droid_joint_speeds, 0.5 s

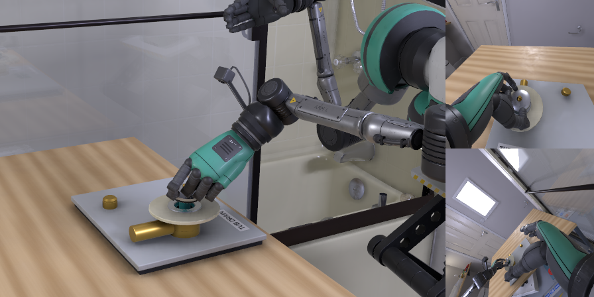R joints 14 33 71 137 -84 93 -101, 344 -364 326, 50 86 -13, 85 -51 -11, 96, tips 15 -12 123, 21 106 124, 4 106 125, -13 107 122, -28 104 102. L joints 104 26 -95 102 44 -76 130, 609 -20 90, 30 -44 -84, -81 -58 2, 29, tips 16 -17 107, 16 -77 108, 6 -45 63, -10 -42 56, -22 -42 51. Torso joints 176. Camera 967 1064 588, -34 -87 -34, -94 35 4

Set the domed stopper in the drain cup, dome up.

[0.00, 0.00, 0.00, 0.00, 0.00, 0.00, 0.00, 0.00, 0.000, 0.000, 0.000, 0.000, 0.000, 0.000, 0.000, 0.000, 0.000, 0.000, 0.000, 0.000, 0.000, 0.000, 0.000, 0.04, -0.01, 0.04, -0.02, 0.06, -0.02, -0.04, 0.67, -0.001, 0.018, 0.005, -0.002, -0.017, 0.007, 0.000, 0.000, 0.000, 0.000, 0.000, 0.000, 0.000, 0.000, 0.000, 0.000]
